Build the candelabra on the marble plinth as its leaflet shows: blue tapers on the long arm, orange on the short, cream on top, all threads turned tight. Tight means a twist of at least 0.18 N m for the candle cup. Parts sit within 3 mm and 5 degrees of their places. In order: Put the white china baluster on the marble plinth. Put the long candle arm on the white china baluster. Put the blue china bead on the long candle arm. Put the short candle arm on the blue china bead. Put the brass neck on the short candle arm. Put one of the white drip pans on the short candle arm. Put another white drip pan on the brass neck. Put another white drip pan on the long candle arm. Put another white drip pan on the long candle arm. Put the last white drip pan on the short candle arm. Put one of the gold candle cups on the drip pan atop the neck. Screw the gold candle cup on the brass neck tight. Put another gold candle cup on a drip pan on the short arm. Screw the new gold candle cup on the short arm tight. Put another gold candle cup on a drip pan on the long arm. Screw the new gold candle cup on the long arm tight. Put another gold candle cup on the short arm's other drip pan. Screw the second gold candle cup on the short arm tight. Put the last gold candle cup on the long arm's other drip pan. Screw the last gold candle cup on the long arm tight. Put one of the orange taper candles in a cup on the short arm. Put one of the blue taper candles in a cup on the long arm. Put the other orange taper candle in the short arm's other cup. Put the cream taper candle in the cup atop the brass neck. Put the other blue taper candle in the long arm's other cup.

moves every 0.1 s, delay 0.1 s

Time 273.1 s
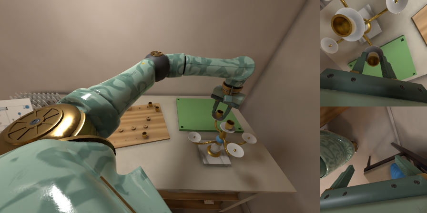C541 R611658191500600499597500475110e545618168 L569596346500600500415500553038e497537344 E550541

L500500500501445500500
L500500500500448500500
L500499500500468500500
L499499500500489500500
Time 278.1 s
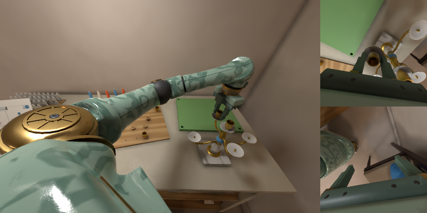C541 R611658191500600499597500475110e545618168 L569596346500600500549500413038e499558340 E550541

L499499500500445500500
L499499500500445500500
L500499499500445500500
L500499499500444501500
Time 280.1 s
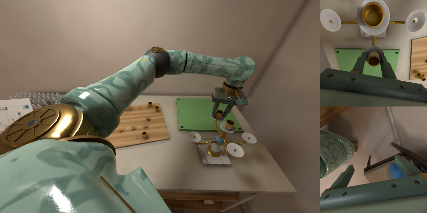C541 R611658191500600499597500475110e545618168 L569596347500600500401500513038e497535343 E550541

L500499500500488500500
L500499500
hold
L499500500500501500480
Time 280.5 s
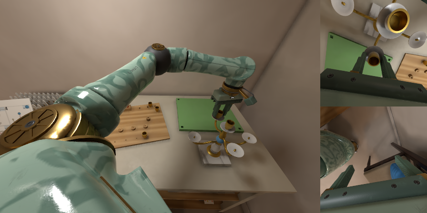C541 R611658191500600499597500475110e545618168 L569596346500600500401500484038e497533343 E550541

hold
hold
hold
L500500500500504500500
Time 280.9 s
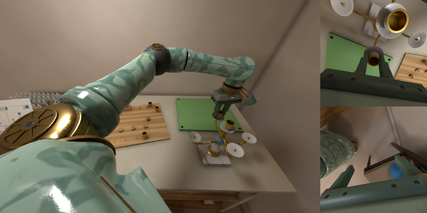C541 R611658191500600499597500475110e545618168 L569596346500600500401500485028e497533343 E550541

L500500500500522500500
L500500500500542500500
L500500500500552500500
L500500500499553500500
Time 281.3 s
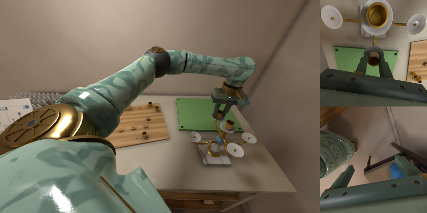C541 R611658191500600499597500475110e545618168 L569596346500600500407500537028e497536344 E550541

L500500500499553500500
L499500500499553500500
L499500500499553499500
L499500500499553499500
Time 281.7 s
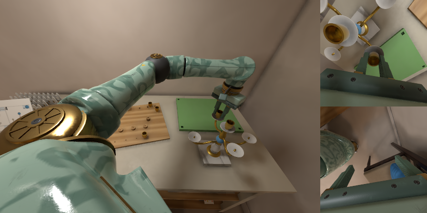C541 R611658191500600500597500475110e545618168 L569596347500600500462500592028e497541344 E550541

L500500500499553499500
L500500500499553499500
L500500500499553499500
L499500500499553500500
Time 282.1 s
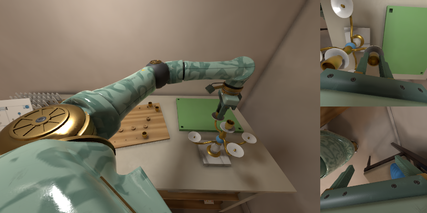C541 R611658191500600500597500475110e545618168 L569596347500600500530500595028e497545344 E550541

L499500500499554500500
L500500500499554500500
L500500500499553500500
L500500500499553500500
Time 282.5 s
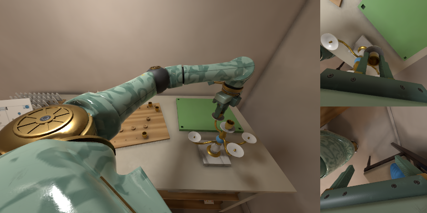C541 R611658191500600500597500475110e545618168 L569596347500600501590500544028e497550343 E550541

L500500500499553500500
L500500500499553500500
L500500500499553500500
L500500500499554500500
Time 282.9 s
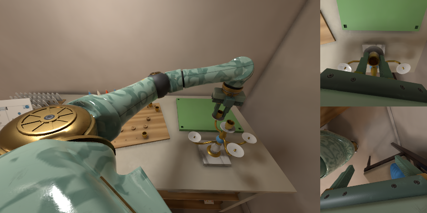C541 R611658191500600499597500475110e545618168 L569596346500600500594500466028e498555342 E550541

L500500500499554500500
L500500499500553500500
L500500499500554500500
L500501499499551500500
